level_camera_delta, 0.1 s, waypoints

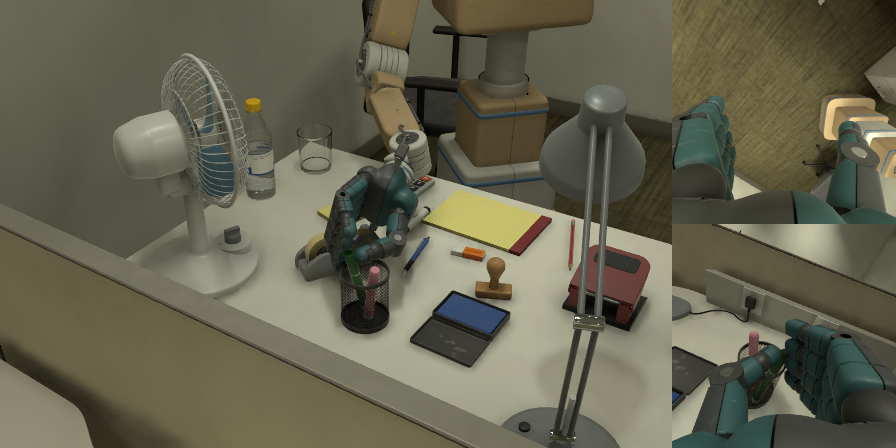R 10 690 1026, -42 16 -90, -88 -30 35, 5, tips 0 -19 180, 43 12 184, 14 12 184, -14 12 184, -43 12 184. L 1171 395 1478, 0 100 -3, -98 0 -18, 156, tips 0 97 180, 43 -93 183, 14 -93 183, -14 -93 183, -43 -93 183. Camera 815, -2 53 85, 100 3 0

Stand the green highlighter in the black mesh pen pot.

R500502502501500500495t500509497i500496499m500495499r500495499l500495499 L500500499
